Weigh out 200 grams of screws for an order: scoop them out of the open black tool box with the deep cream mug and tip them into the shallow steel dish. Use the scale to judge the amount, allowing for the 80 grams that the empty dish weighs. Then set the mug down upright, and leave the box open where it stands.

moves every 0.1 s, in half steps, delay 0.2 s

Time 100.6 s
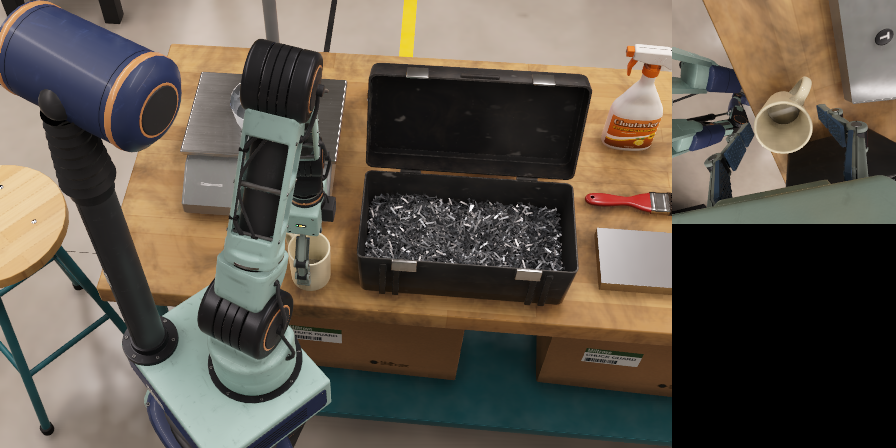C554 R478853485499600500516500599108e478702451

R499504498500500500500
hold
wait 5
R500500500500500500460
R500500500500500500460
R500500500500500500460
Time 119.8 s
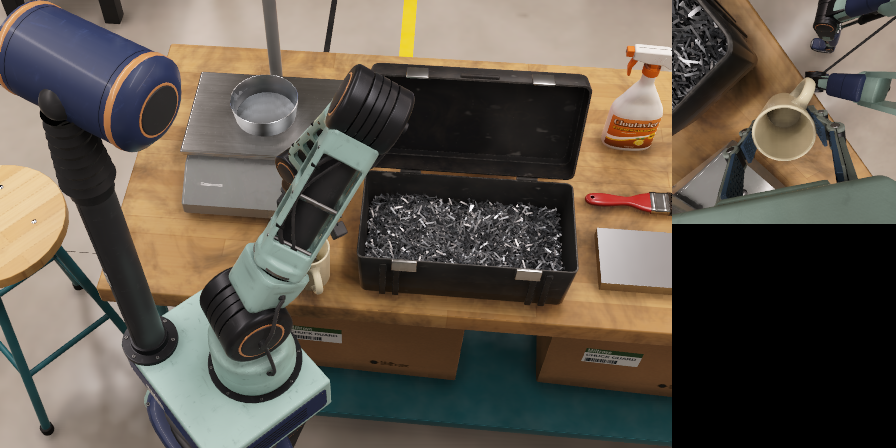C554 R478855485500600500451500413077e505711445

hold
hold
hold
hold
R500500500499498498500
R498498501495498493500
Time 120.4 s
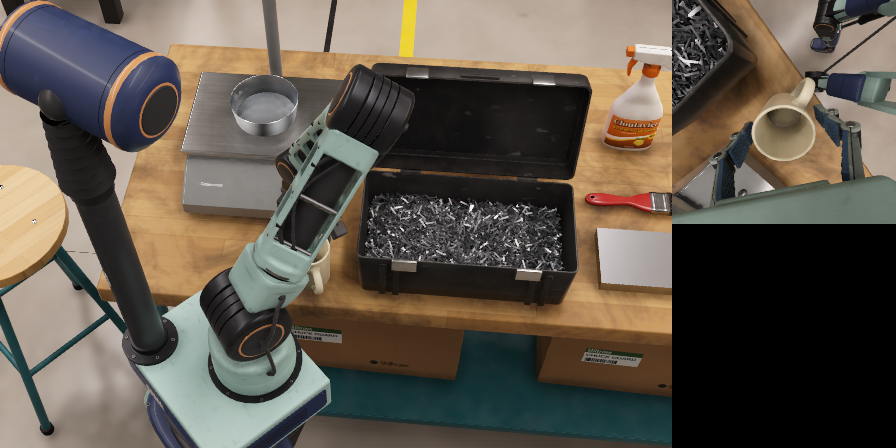C554 R478855485500600500451500413100e505711445

R498496501494498487500
R496492501489496478500
R496490501486496473500
R495490503485496469500
R496490501484494467500
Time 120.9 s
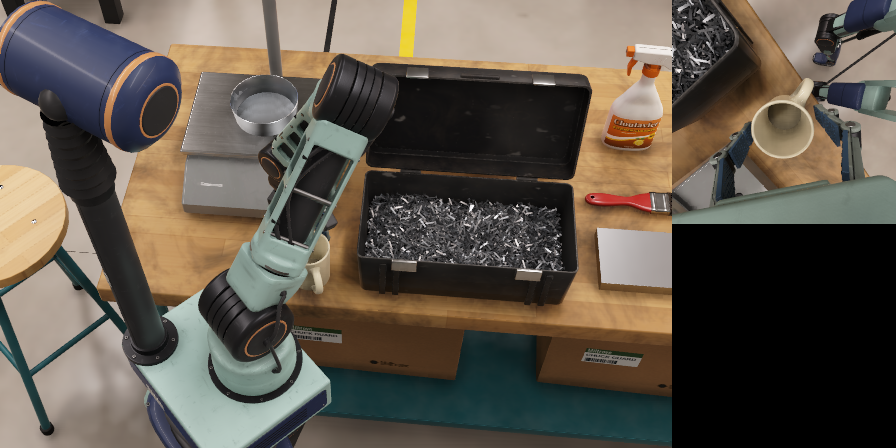C554 R477853485515599492454500411100e498711453

R494490502485494469500
R496494501485494469500
R496500501487492468500
R494504499487488468500
R496506501490488468500
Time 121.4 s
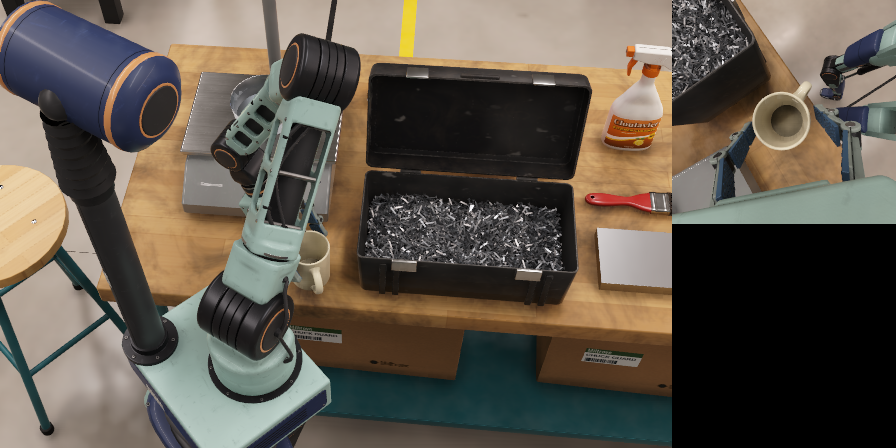C554 R476851485544588481460501409100e486717470

R496508501490488468500
R494508499490488468500
R496508501490488468500
R496508501490488468500
R496506501490488468500
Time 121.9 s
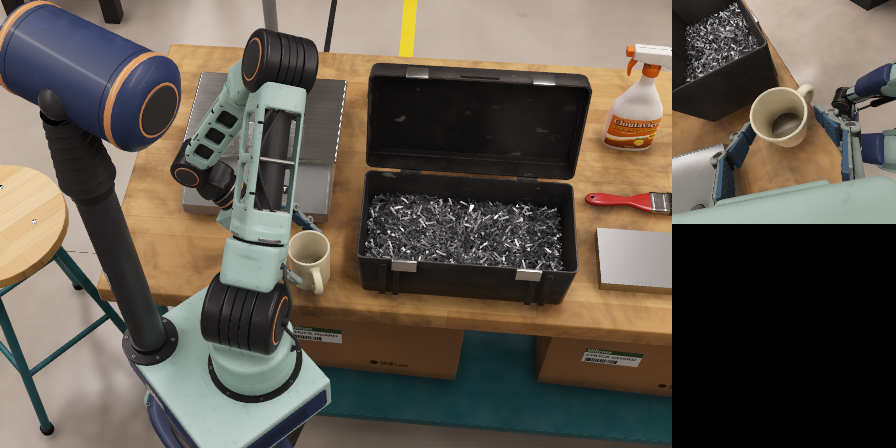C554 R475853486570568479471501404100e470731487

R496506501491488467500e439566538
R496506501493488466500
R496506501494488467500
R496506501496488466500
R496508501494488467500
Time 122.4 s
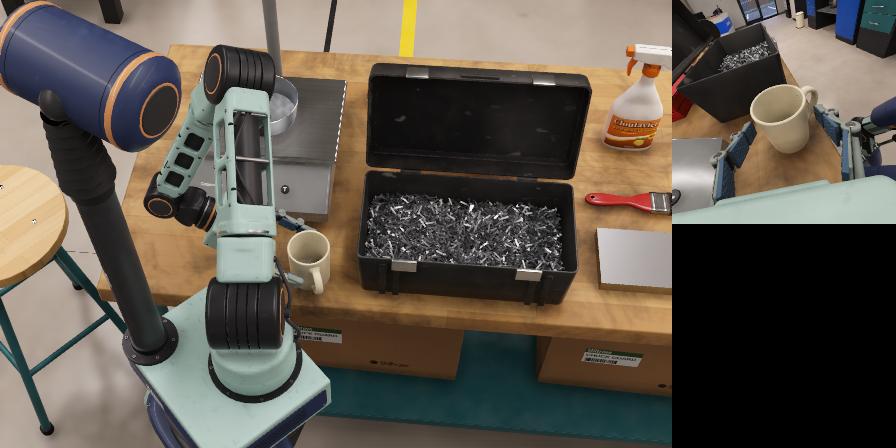C554 R474854486590541483481501402100e453749497

R496506501495490472500
R497504500497492478500
R497502500498494487500e464526498
R498502501500498493500
R500500500
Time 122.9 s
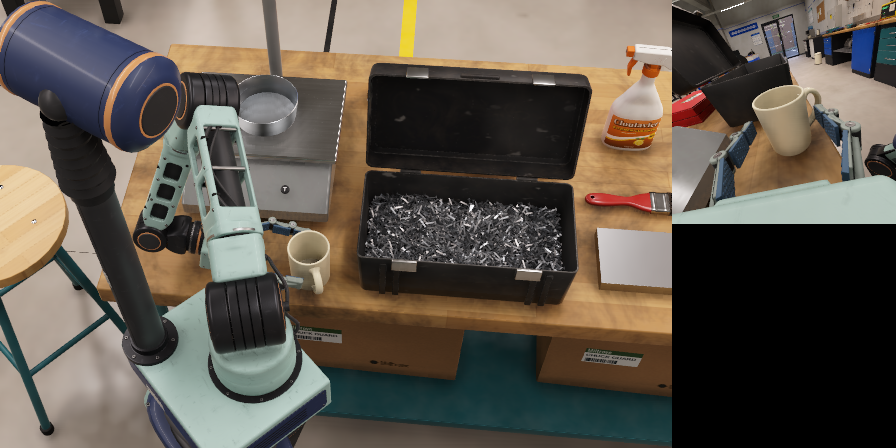C554 R473856486598518490490500401100e439763499

hold
hold
hold
hold
hold
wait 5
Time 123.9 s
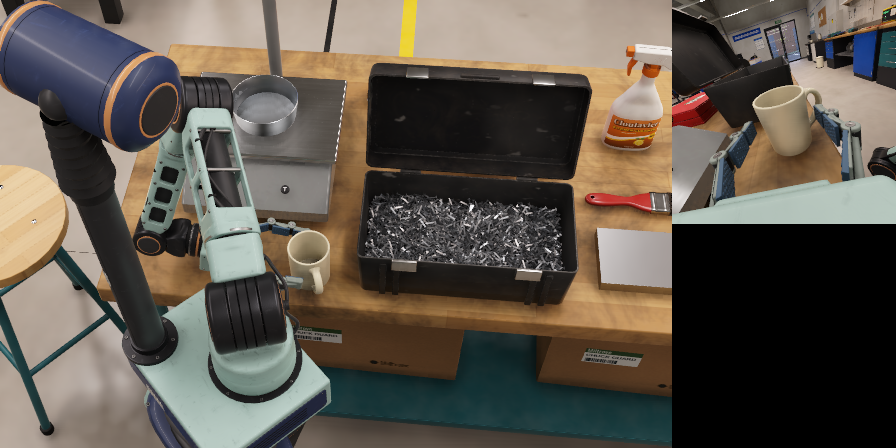C554 R473856486598517490490500401100e438763499

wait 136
R503498500500500500492
R508496501
R516496501500502500500
R520496501
R524498500500502500500
R528500498
R528504498
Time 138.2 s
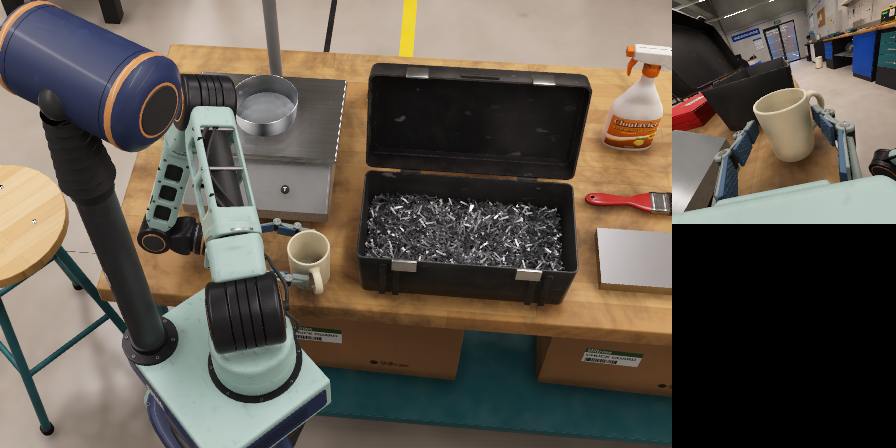C554 R477855487598517489489500401092e441762499

R525504497
R520504498
R513502498
hold
R501500502
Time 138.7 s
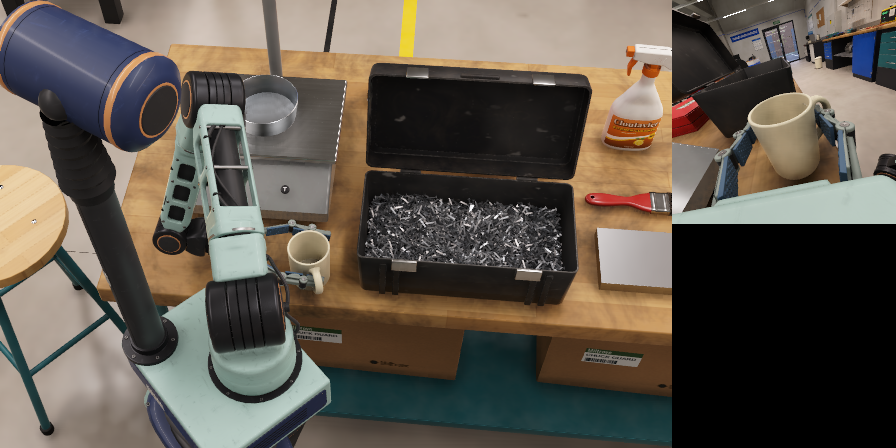C554 R483856486598517488488500401092e444762500

hold
R500500500
hold
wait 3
R500500500500500500460
R499500496500500500460
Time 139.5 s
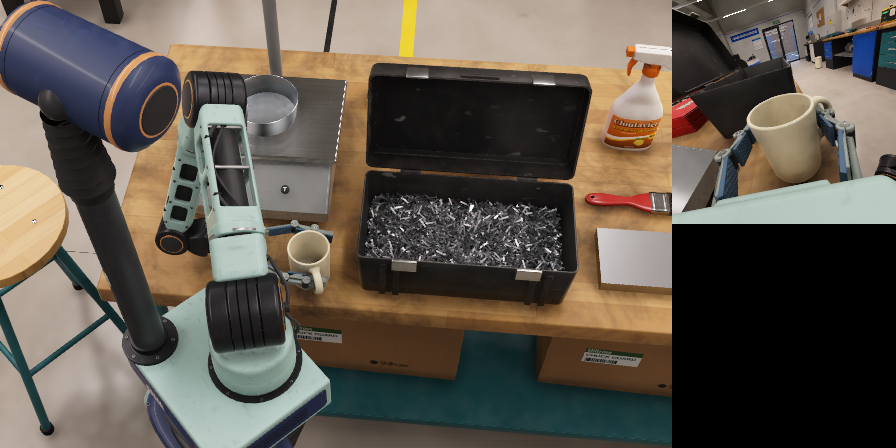C554 R484856486598517488488500401092e444762500

R498500494500500500460
R499500496500500500460
R500500497498500501490
R499500498500500500490
R500500500500500500490
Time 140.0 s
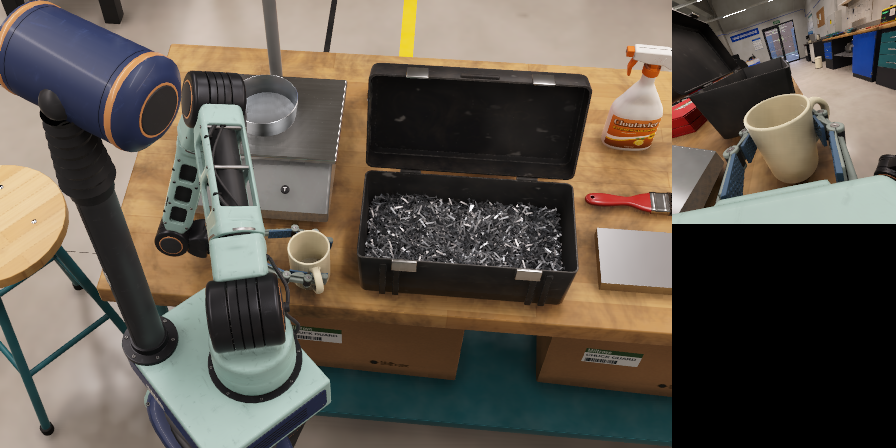C554 R484856485598517488488500401073e444762500

hold
R500500500
hold
hold
hold
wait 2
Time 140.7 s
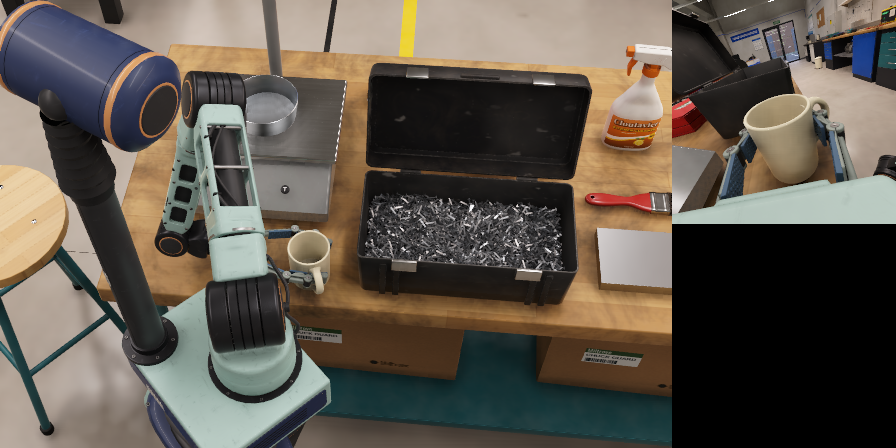C554 R484856485598517488488500401073e444762500

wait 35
R500490500500500503500
R500476500500500507500
R501458502502500513500
R502446506503500522500
R502442506502498530500
R503442508503498535500
R509446509503500535500
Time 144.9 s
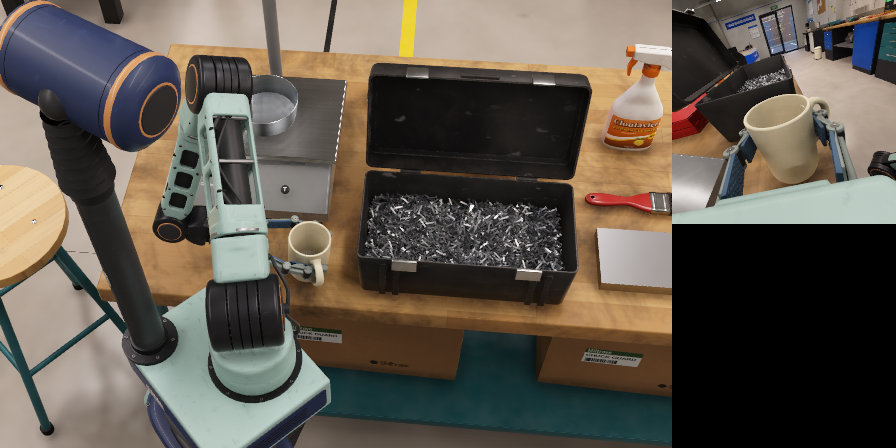C554 R484846486595531490489500401073e452740493

R514448510503500535500
R522448514503500535500
R529450516502502538500
R533454516501504536500
R536454516501504536500
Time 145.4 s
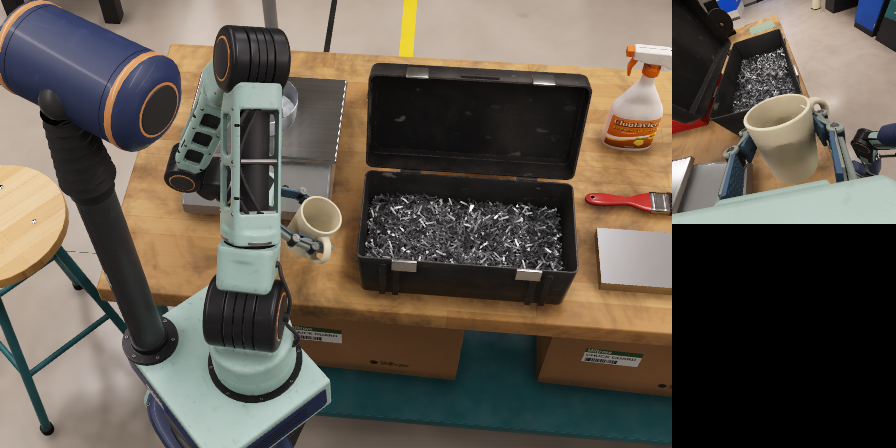C554 R488832488579561492491499400073e470710467

R537458518503502535500
R540468516503502535500
R546482514501500536500
R555492512501500536500
R560500512503502535500
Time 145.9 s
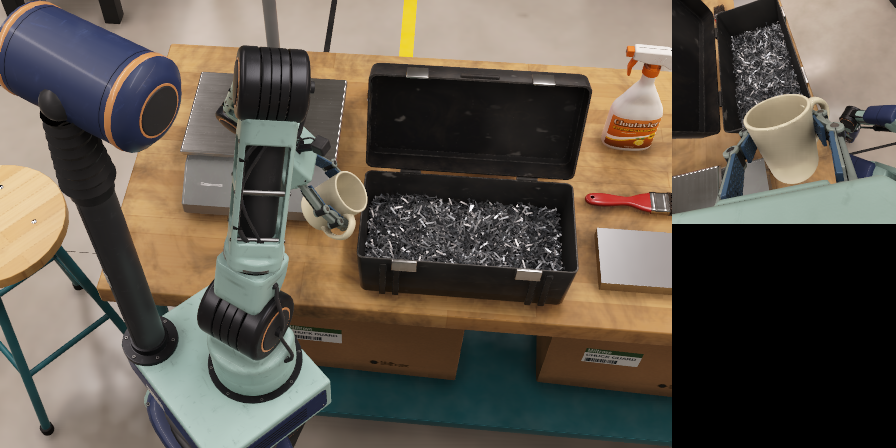C554 R498822492553584491488497401073e475698440

R560502512500502534500
R557504511500500534500
R556508510503500535500
R551514506503500535500e580528492
R547520504501500536500e590538495
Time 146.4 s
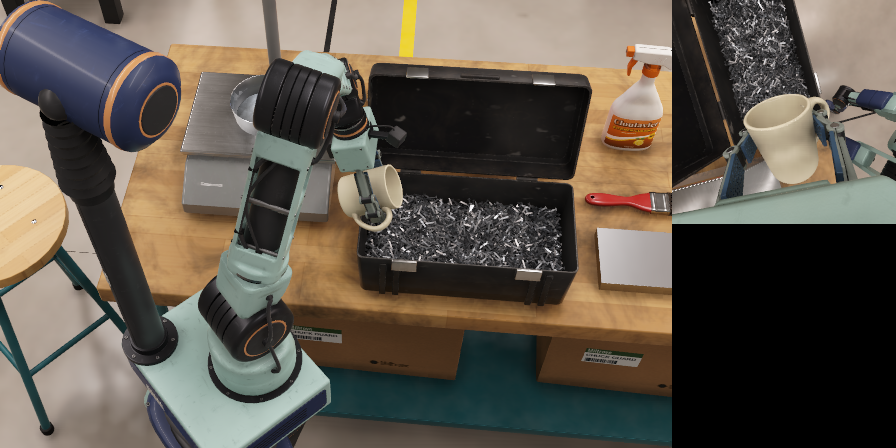C554 R513823496521597491488494401073e488700435

R544526501501500536500
R540528498501500536500
R538528498500500534500
R536528499500500532500
R529522499501500526500
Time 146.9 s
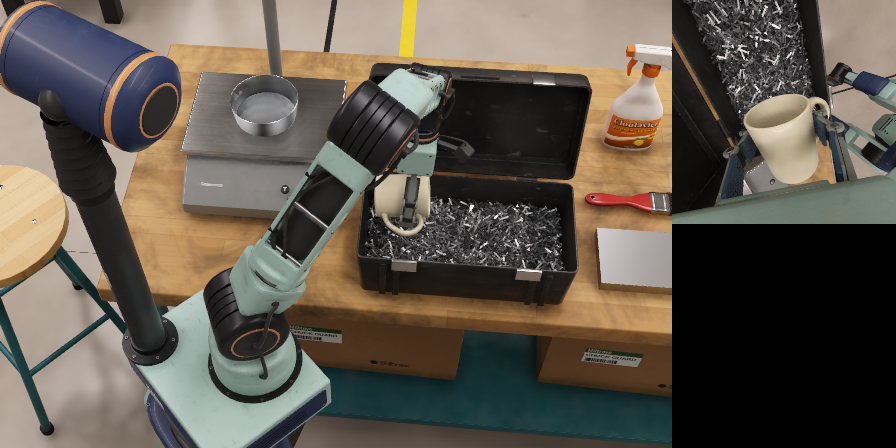C554 R526829496486599492491491401073e513713434

R519514499501500519500
R507506500
hold
R500498500
hold
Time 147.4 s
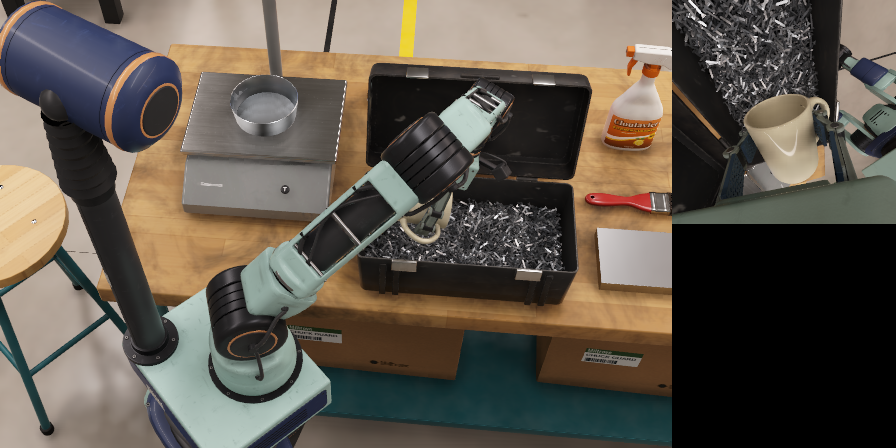C554 R531834497468595493492490401073e523721434

hold
hold
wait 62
R503514500500500507500
R507532500502500516500
R516552498502500523500
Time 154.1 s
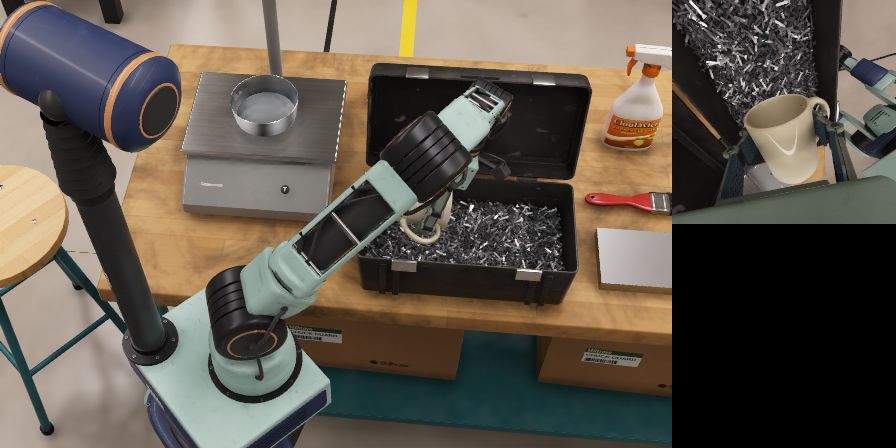C554 R531834497469595493493490401073e524723434

R522562497501500526500
R535556495501502519500
R550542494501502509500
R555526495
R561520493499500496500
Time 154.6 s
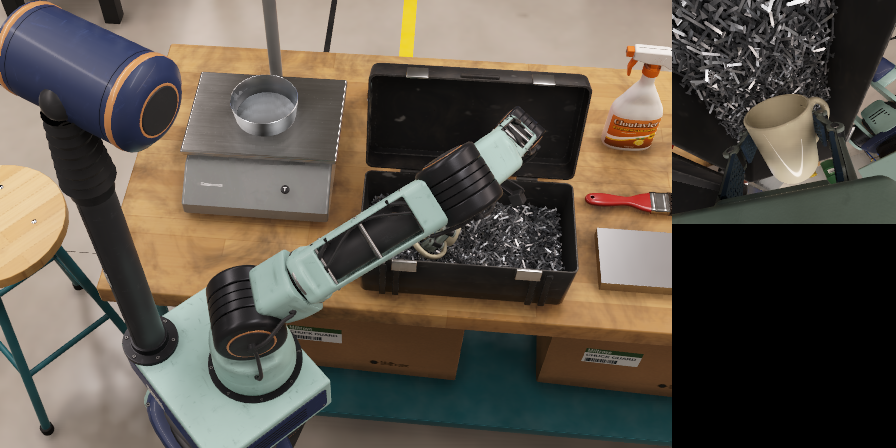C554 R538848496451587494494490401073e537742435

R567516492499500491500
R573514493499500488500
R577512492499500488500
R582510491498500487500
R585510489498502487500
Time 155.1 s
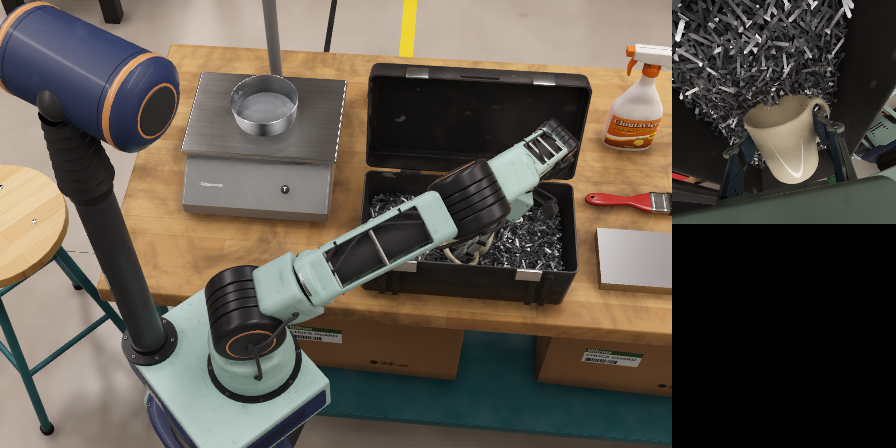C554 R554852495454588494494490401073e540749437

R584510490498502487500
R571510494498502487500
R553508495
R533506494500500493500
hold
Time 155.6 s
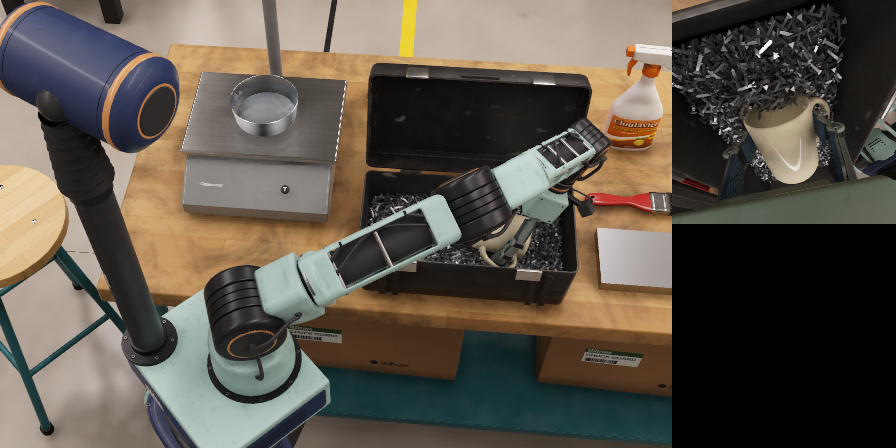C554 R570852494460592493493490401073e542756440

hold
R517506496
hold
hold
hold
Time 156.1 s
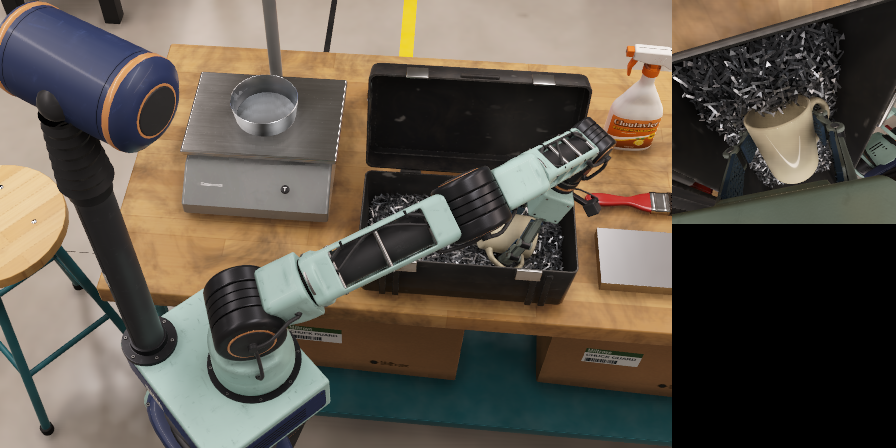C554 R572853493462592493494490401073e542756440

hold
hold
hold
hold
hold
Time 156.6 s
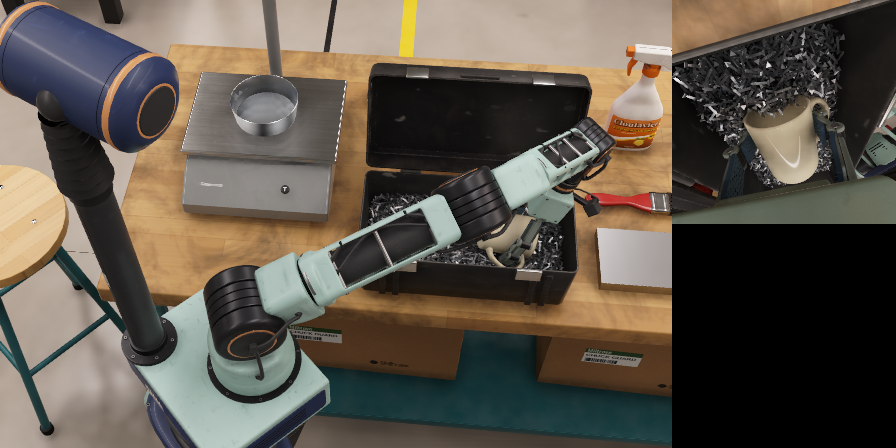C554 R572853493462592493493490401073e542756440

hold
hold
hold
hold
hold
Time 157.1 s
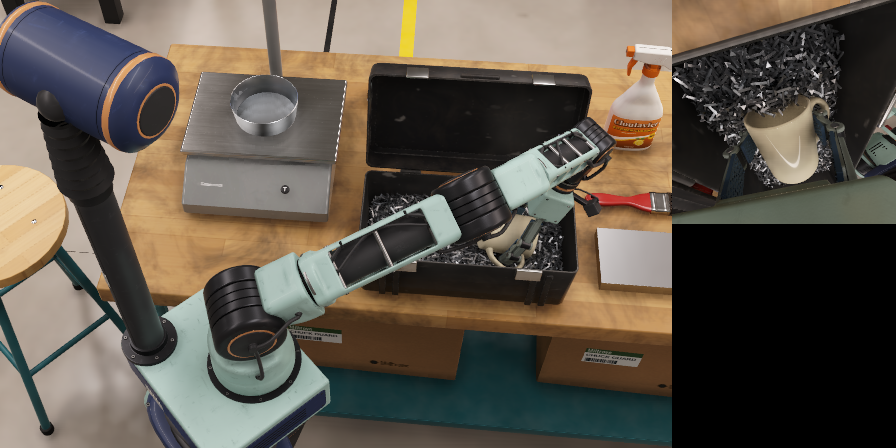C554 R572853493462592493493490401073e542756440

hold
hold
hold
hold
hold
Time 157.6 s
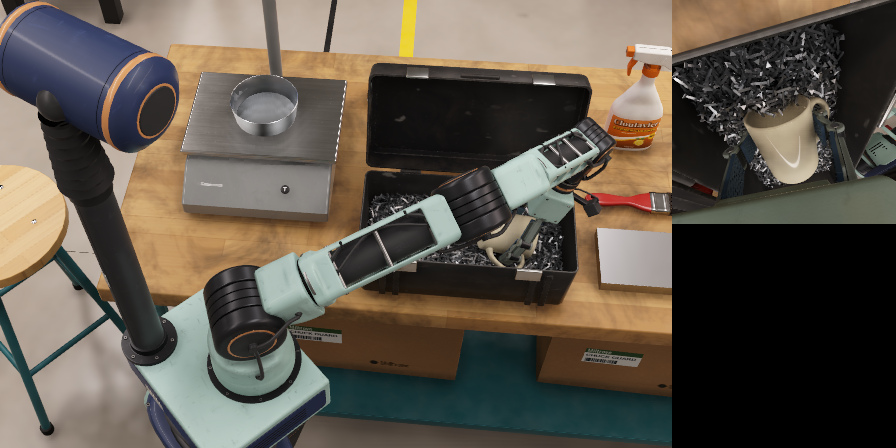C554 R572853493462592493493490401073e542756440

hold
hold
hold
hold
hold
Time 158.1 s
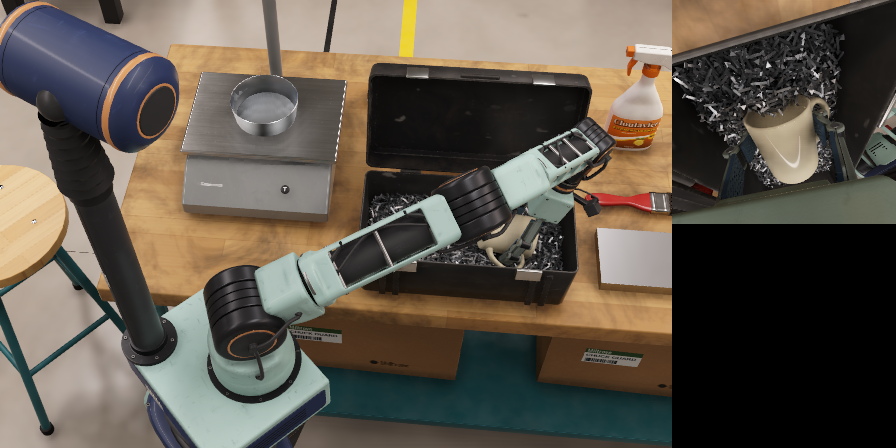C554 R572853493462592493493490401073e542756440

hold
hold
hold
hold
hold
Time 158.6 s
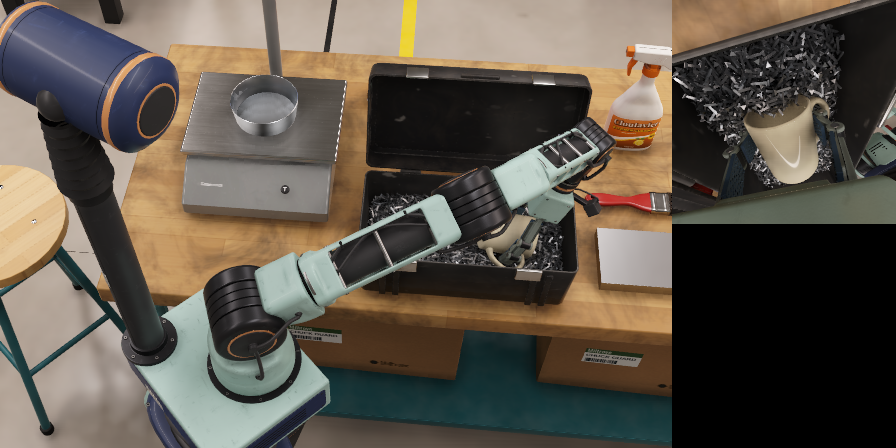C554 R572853493462592493493490401073e542756440

hold
hold
hold
hold
hold
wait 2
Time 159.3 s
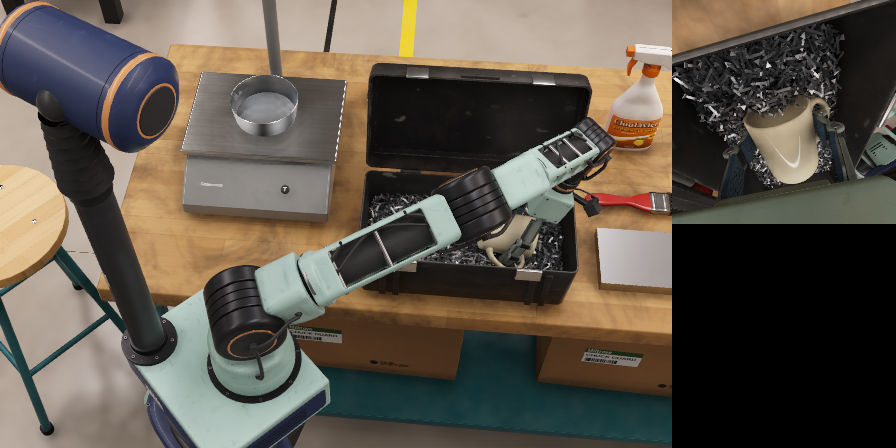C554 R572853493462592493493490401073e542756440

hold
hold
hold
R517504496
R525506494
R537506493499502496500
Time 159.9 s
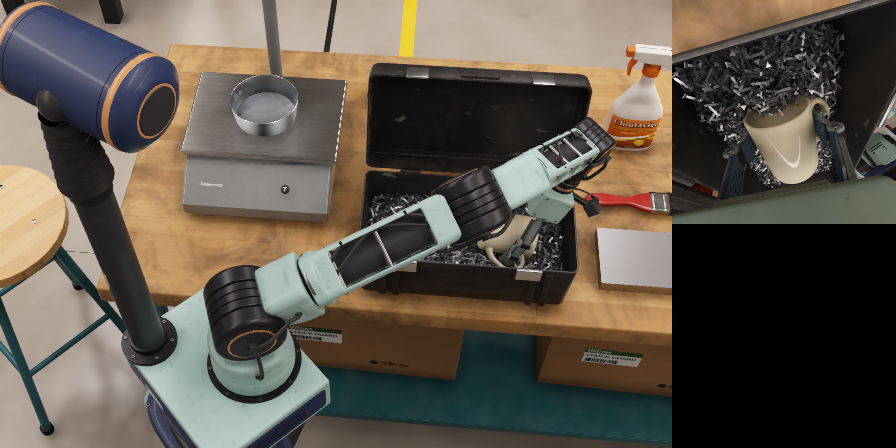C554 R572853493462592493493490401073e542756440

R553506492498502490500
R565506491497500482500
R564506489498500472500
R556504490497500465500
R545498491497500461500
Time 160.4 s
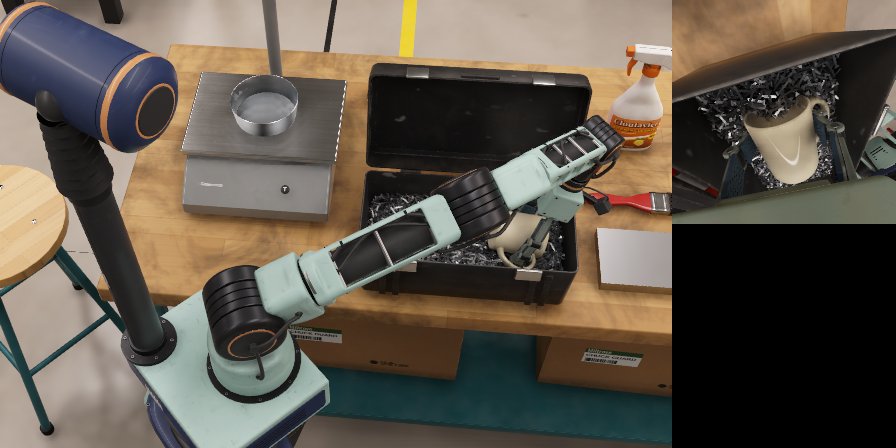C554 R579852493468594492492489401073e541756442

R537494491497500458500
R527486490497500458500
R520478493497500461500
R508474497497502461500
R498470501497502461500
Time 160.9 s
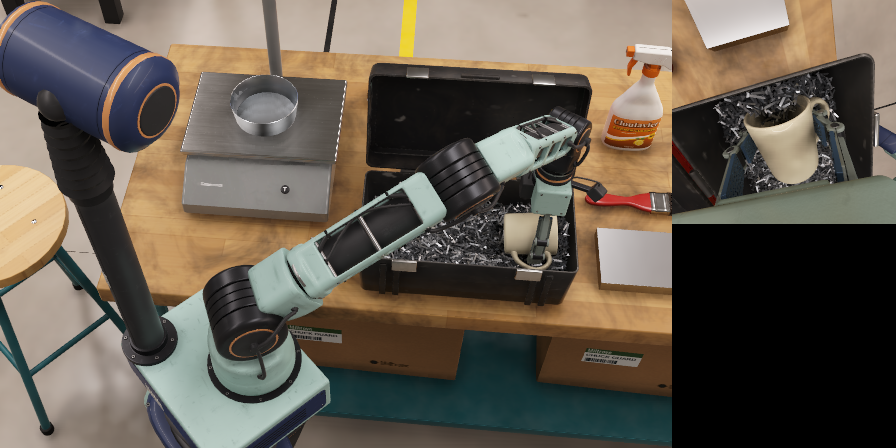C554 R585851492502599490489490401073e532737442

R490470502496500463500
R483472504496498463500
R481474504496500463500
R475472503496500463500
R468472503495500465500
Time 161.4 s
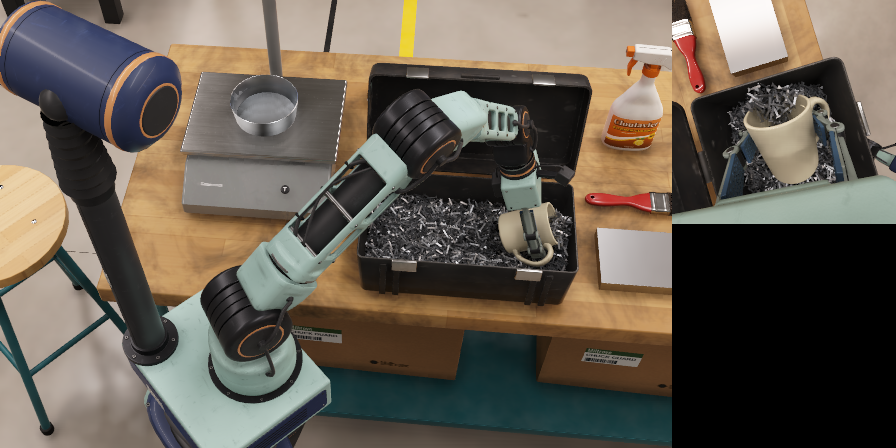C554 R584845492538592487485492401073e515722451

R462472505496500466500
R465476505497500475500
R474480501498500484500
R496478498499502491500
R508480497
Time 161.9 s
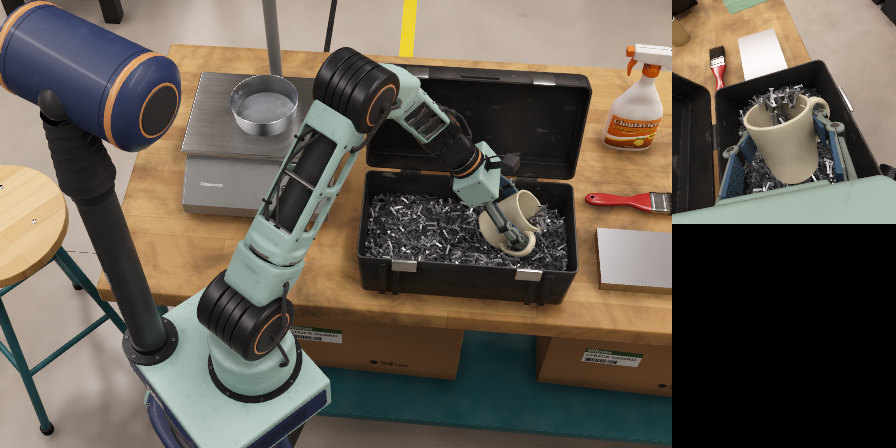C554 R575838493563576484483494402073e498716461

R492506503
R473532504e505512514
R491508501
R520470498
R507488495
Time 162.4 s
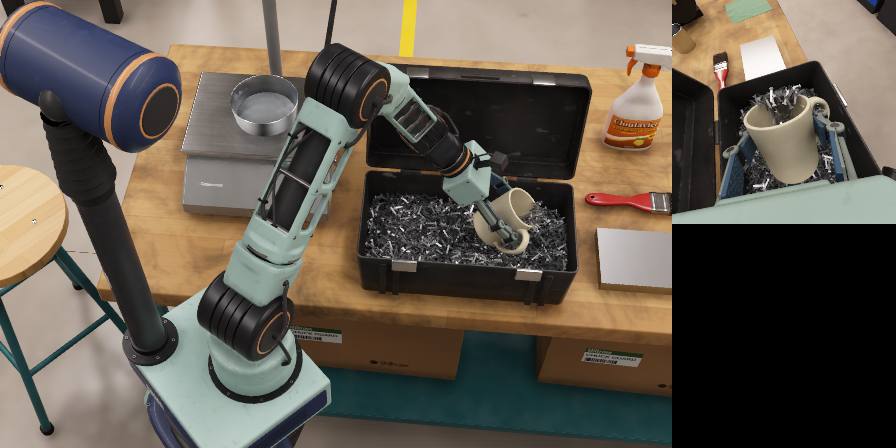C554 R573840493565574484482494402073e498717462

R477526502
R481522504
R506488501
R514480495
hold
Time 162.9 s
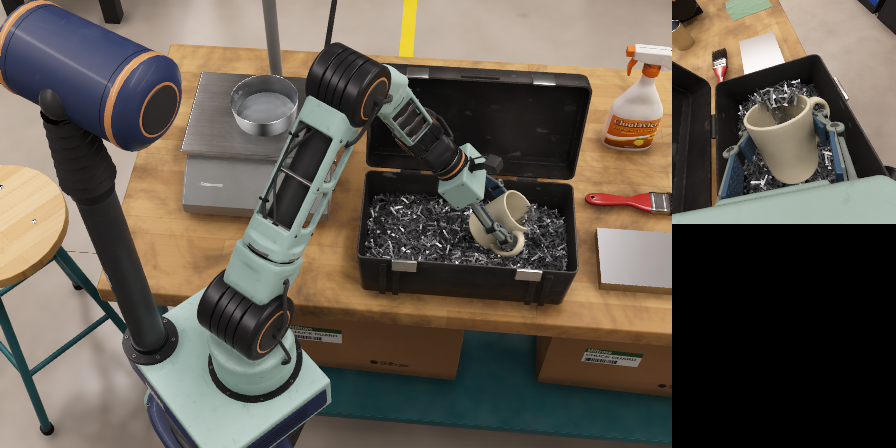C554 R573840493565574483482493402073e498717462

hold
hold
hold
hold
hold
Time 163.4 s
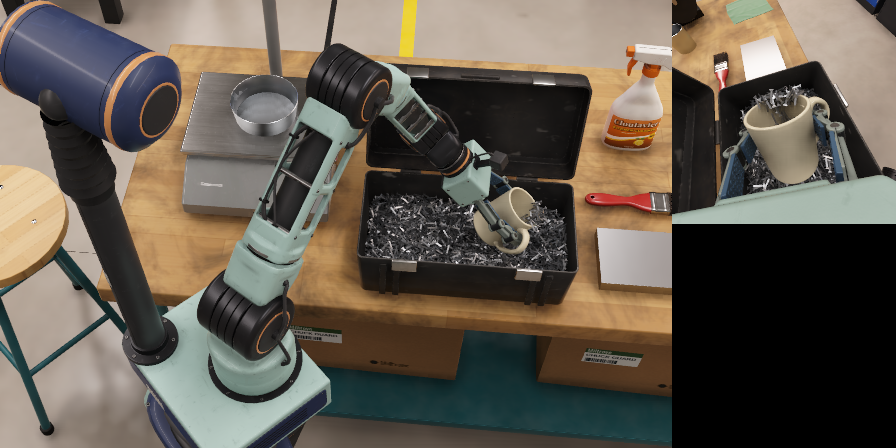C554 R574838493565574483482494402073e498716461

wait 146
R492486499499500496500
R483472500499500488500
R468454503498500480500
R456444504498500472500
R442442504498500472500
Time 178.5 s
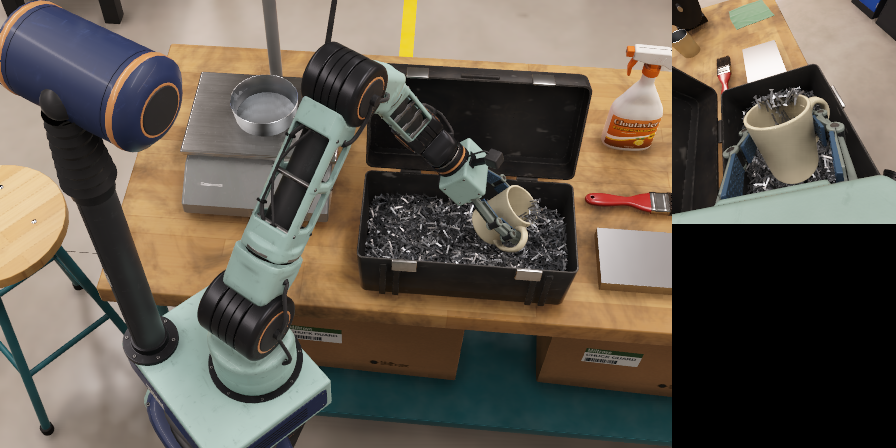C554 R572834493570570483482494402073e493714462

R429448506496500473500
R419456506497502478500
R408462508498502480500
R406470510498500484500
R405478511498500490500
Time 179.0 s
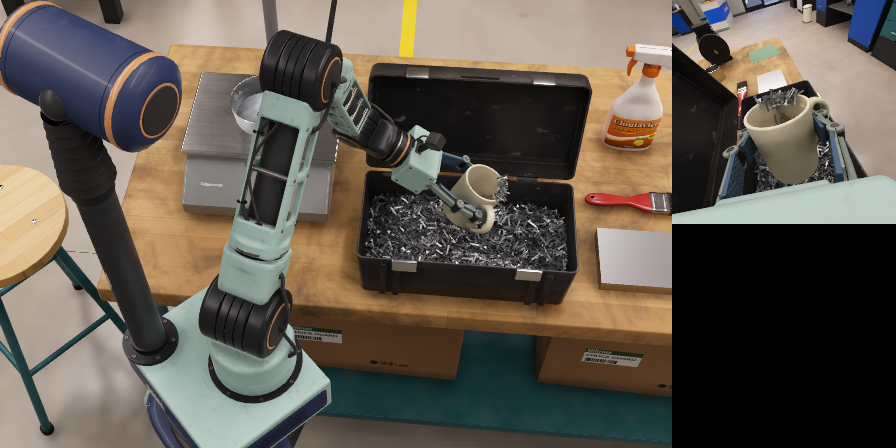C554 R553820494584551482481497402073e478710464

R408482511498502494500
R412486511
R430490508499502498500
R453494503
R478498501
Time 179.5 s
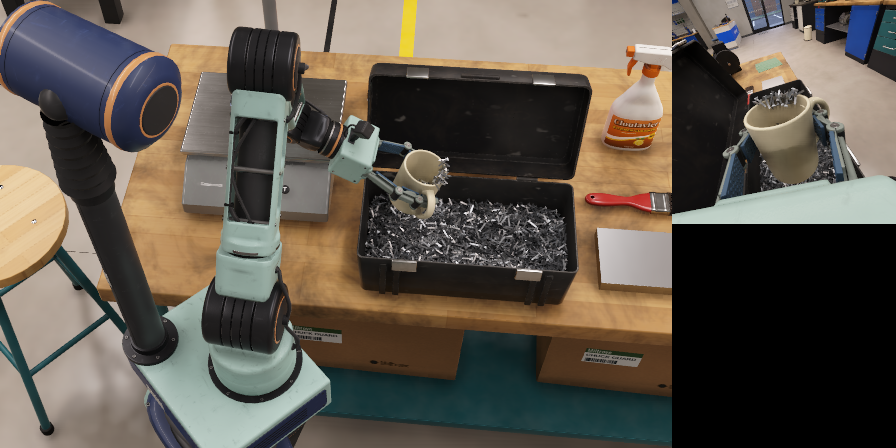C554 R529815498588543482481497402073e468709465

R493498500500500500500
hold
hold
hold
hold
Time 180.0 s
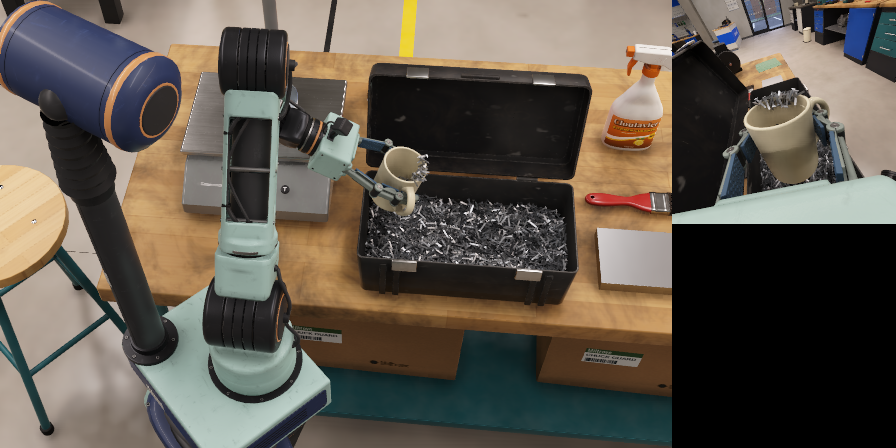C554 R525814498589542481481497402073e467710466

hold
hold
hold
hold
hold
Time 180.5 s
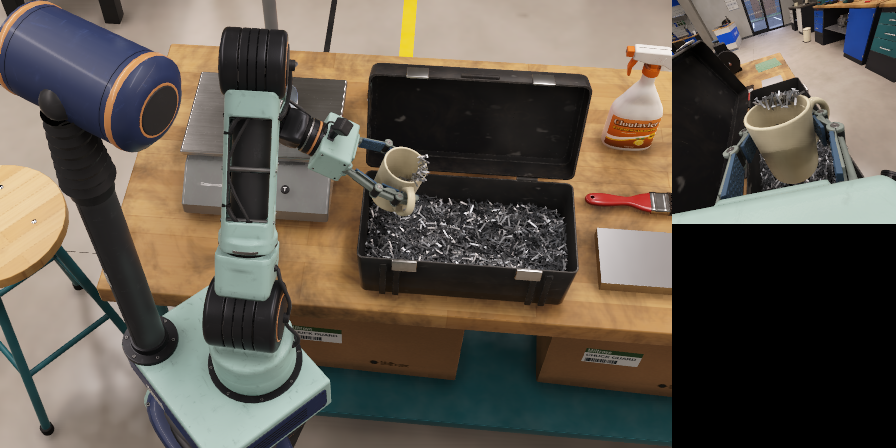C554 R525814498589543481481497402073e467710466

hold
hold
hold
hold
hold
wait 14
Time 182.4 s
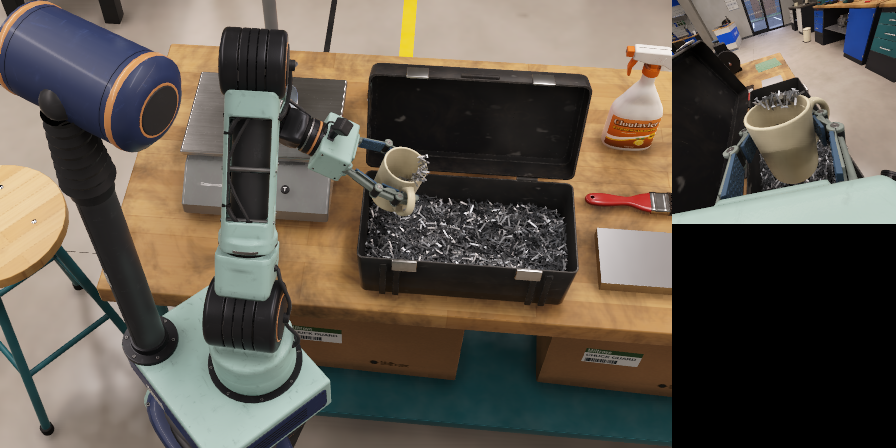C554 R525814498589543481481497402073e467710466

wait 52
R482498505500498500500
R463496509501494502500
R435496516503490500500
R418494519503488500500
R409494520501488502500
R407496521501486502500
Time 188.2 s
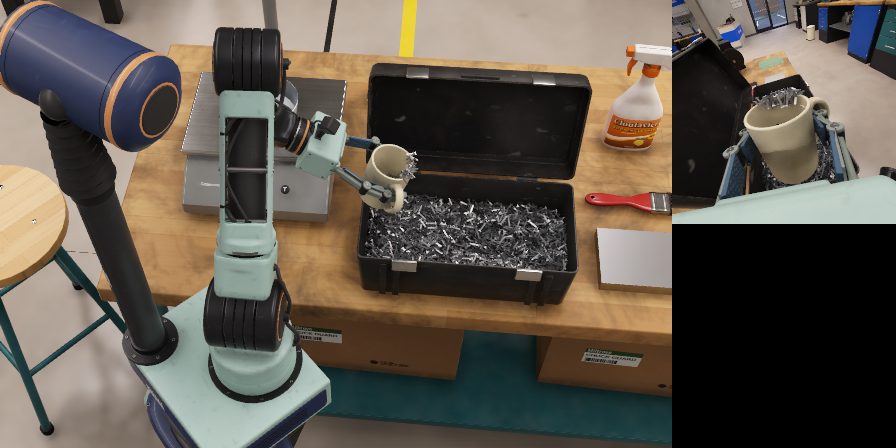C554 R512813501590543488488499401073e462709465

R407496521501486502500
R408496526501486502500
R414494534501488502500
R422496545502488503500
R429500560501488504500
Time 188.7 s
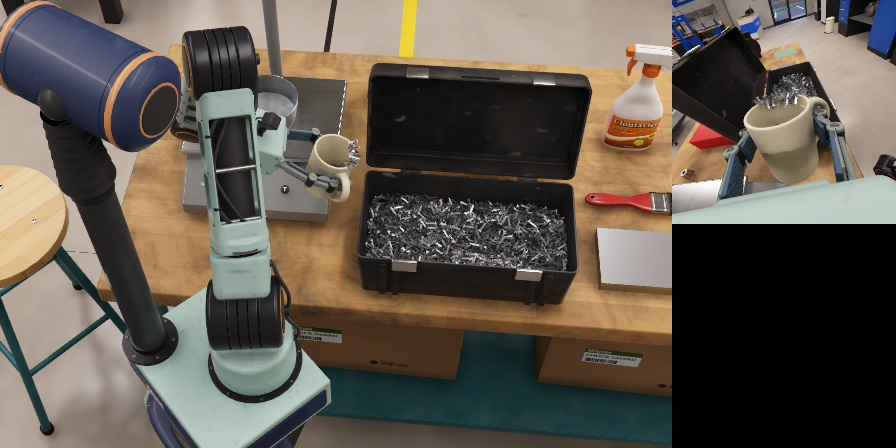C554 R490812507590544499499500400073e453710466

R436502569501488504500
R440502574501488504500
R440500574503488505500
R440500571503488505500
R441500573502488506500
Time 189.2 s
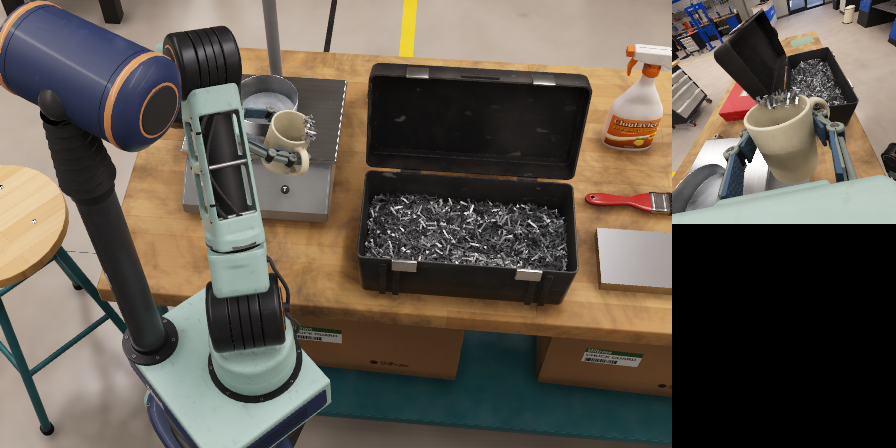C554 R471813525588547509510500400073e447716473

R443500575502490506500
R446500572503492508500
R451500569504494512500
R455502568506496515500
R458502569506496515500
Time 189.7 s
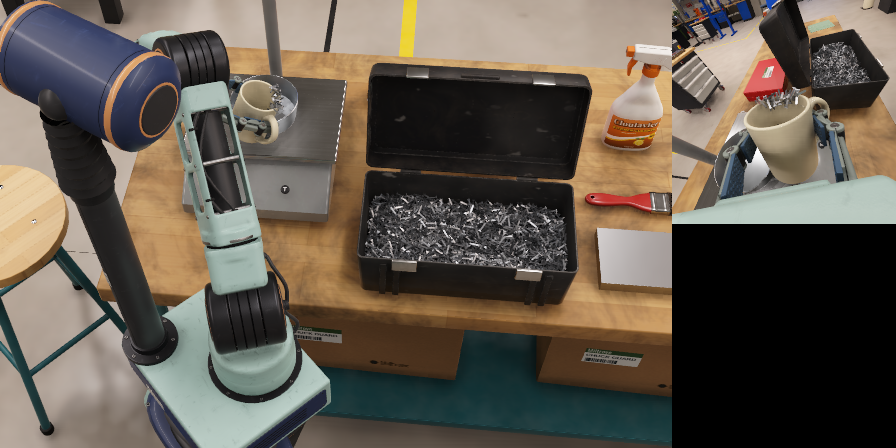C554 R455813545583553516517503402073e441725480

R458502569506496515500
R457502567505496518500
R461502562505498518500
R472506544504498524500
R483510524504498529500
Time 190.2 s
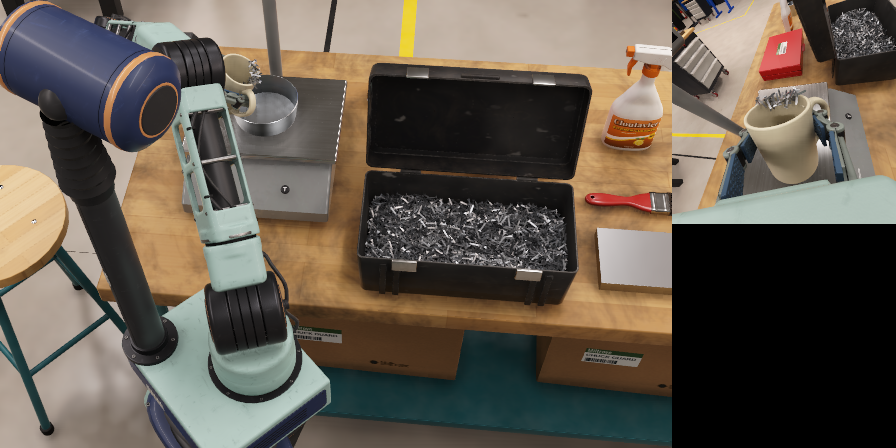C554 R443815564574564520518510402073e439734486

R492508510503498535500
R495510503500500539500e561472493
R497512500500500539500
R498512501499500537500
R497510500499500537500
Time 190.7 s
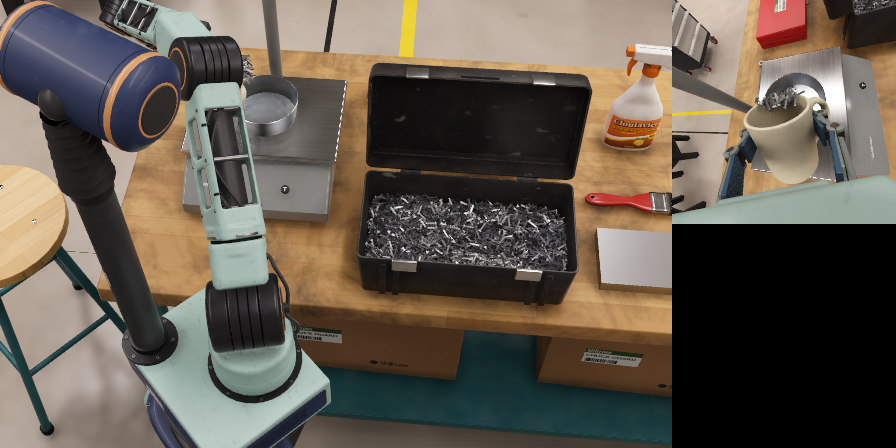C554 R439818569551583522515517402073e452729485

R498506501500500539500
R502504499500500539500
R502500499500500539500
R502500499499500537500
R503498500499500537500
